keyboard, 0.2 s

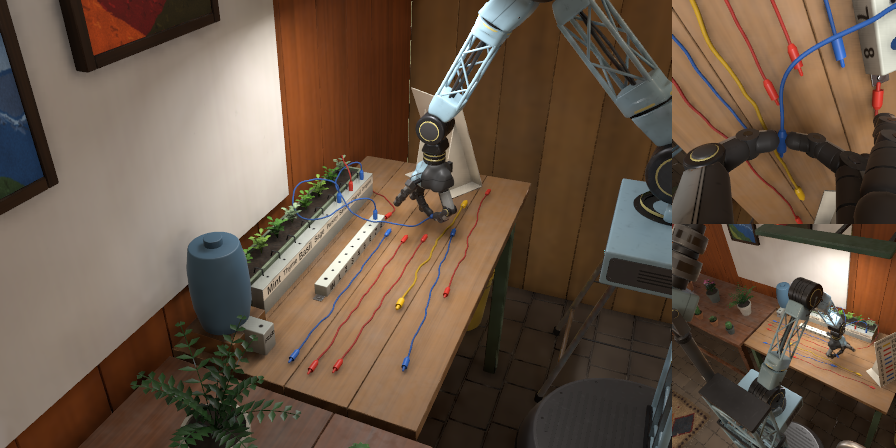R 242 900 1539, 2 100 3, -59 -1 81, 6, tips 0 -18 158, 30 117 163, 0 12 160, -30 115 164. Base. Camera 1750, -2 51 86, 100 3 0

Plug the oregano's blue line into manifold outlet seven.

> a1 r24 s20 i1 e7 j2 x6 index 0 -3 3
